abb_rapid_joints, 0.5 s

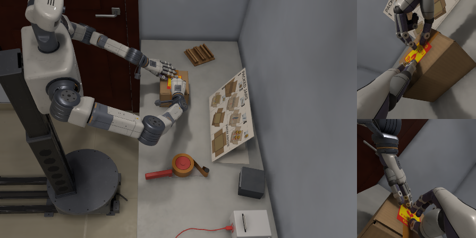R joints 67 21 -106 65 25 29 45, 597 76 139, 19 64 -74, 20 71 67, 9, tips 15 38 123, 24 62 126, 6 62 125, -10 40 66, -21 39 60. L joints 25 39 -49 110 9 -69 35, 532 192 100, 14 24 -96, -96 28 -7, 29, tips 55 -104 74, 27 -144 96, 5 -153 103, -17 -145 98, -40 -123 85. Torso joints 810. Base. Camera 172 -1073 1550, 22 54 -81, 95 -29 7
T_ROB_R: MoveAbsJ [66.7,20.6,-105.6,64.9,25.0,29.1,45.1], vmax, fine, tool0;
T_ROB_R: g_MoveTo 9.4;
T_ROB_R: Set_thumb [15.2,37.7,122.8];
T_ROB_R: Set_index [23.6,62.0,125.7];
T_ROB_R: Set_middle [6.0,62.2,125.4];
T_ROB_R: Set_ring [-9.8,40.0,66.0];
T_ROB_R: Set_little [-21.4,39.0,59.7];
T_ROB_L: MoveAbsJ [24.8,39.3,-49.3,110.2,8.7,-69.3,34.6], vmax, fine, tool0;
T_ROB_L: g_MoveTo 29.5;
T_ROB_L: Set_thumb [55.4,-103.9,74.0];
T_ROB_L: Set_index [27.0,-143.8,96.4];
T_ROB_L: Set_middle [4.6,-152.9,102.9];
T_ROB_L: Set_ring [-17.4,-144.6,97.6];
T_ROB_L: Set_little [-39.8,-122.8,85.2];
Set_torso [809.9];
Set_base [0.0,0.0,0.0];

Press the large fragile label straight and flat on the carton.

T_ROB_R: MoveAbsJ [75.5,35.2,-107.7,83.0,23.8,26.2,49.3], vmax, fine, tool0;
T_ROB_R: g_MoveTo 15.9;
T_ROB_R: Set_thumb [15.5,31.1,124.3];
T_ROB_R: Set_middle [6.0,62.4,125.5];
T_ROB_R: Set_ring [-9.9,39.9,66.0];
T_ROB_R: Set_little [-21.0,39.1,59.5];
T_ROB_L: MoveAbsJ [25.9,38.7,-50.1,108.3,11.5,-71.4,32.7], vmax, fine, tool0;
T_ROB_L: g_MoveTo 14.5;
T_ROB_L: Set_thumb [55.7,-104.0,74.0];
T_ROB_L: Set_index [27.5,-129.0,110.3];
T_ROB_L: Set_middle [9.5,-148.3,107.2];
T_ROB_L: Set_ring [-17.4,-144.6,96.9];
